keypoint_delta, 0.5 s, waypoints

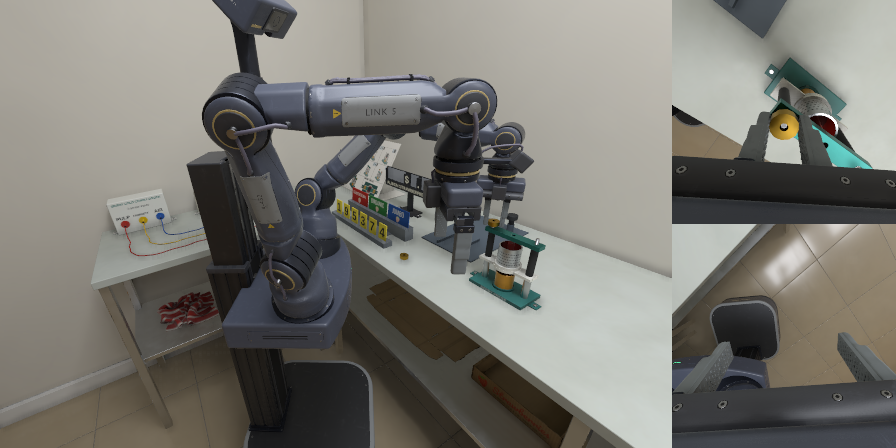R 172 274 460, 0 100 0, -7 0 -100, 110. L 409 394 783, 0 100 0, 89 0 -45, 29. Base. Camera 588, -3 43 90, 100 6 0

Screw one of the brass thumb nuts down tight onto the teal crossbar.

R500500500500500500500500500 L500501499454500480545500524 B500500500
